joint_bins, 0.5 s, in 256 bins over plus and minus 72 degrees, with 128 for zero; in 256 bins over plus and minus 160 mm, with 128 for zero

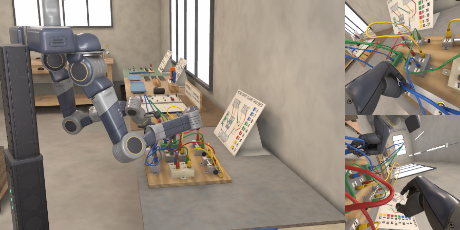R joints 51 32 -60 78 99 -50 -112, 595 -118 1066, 71 35 -61, 1 86 50, 14, tips 15 26 124, 15 67 125, 6 43 74, -10 40 66, -22 39 59. L joints -10 17 -36 90 -25 -90 74, 462 26 953, 4 -6 -100, -87 -49 0, 0, tips 15 -36 125, 16 -56 126, 6 -44 74, -10 -40 66, -21 -39 59. Torso joints 741. Base. Camera -352 -1451 1524, 51 82 -25, 85 -53 -1

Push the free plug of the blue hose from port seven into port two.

128 128 128 128 128 128 128 38 128 128 128 128 128 128 128 128 128 128 128 128 128 128 128 128 127 128 127 127 130 129 0 129 123 126 129 133 126 129 128 125 128 129 125 129 127 125 128 128 128 128
